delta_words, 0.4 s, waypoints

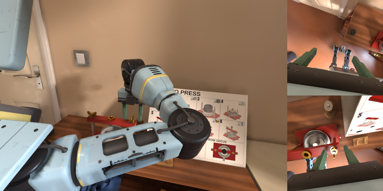R -35 318 555, 0 100 0, 99 0 -15, 52. L -615 134 571, 0 100 0, 99 0 -12, 110. Base. Camera 484, 1 36 93, 100 -4 0

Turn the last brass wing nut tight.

R left 4 down 8 near 2 tipaway 0 L right 0 B500501500
